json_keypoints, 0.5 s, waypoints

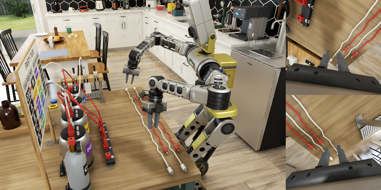R 484 -216 899, 21 -18 -96, 97 -10 22, 25. L 373 355 914, 11 24 -97, -85 -48 -22, 25. Base. Camera 460 1260 1535, -4 -89 -45, -100 6 -2
{"right": {"points": [459.1, -194.8, 1014.8, 461.9, -213.9, 894.2, 505.6, -218.2, 904.4]}, "left": {"points": [359.6, 326.5, 1030.2, 353.7, 344.1, 909.5, 392.3, 365.7, 919.2]}, "base": [0.0, 0.0, 0.000]}

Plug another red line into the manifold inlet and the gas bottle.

{"right": {"points": [425.7, -165.4, 917.4, 414.1, -220.5, 809.1, 458.2, -211.4, 809.1]}, "left": {"points": [325.4, 305.2, 918.8, 291.5, 350.2, 810.5, 335.6, 360.5, 810.4]}}
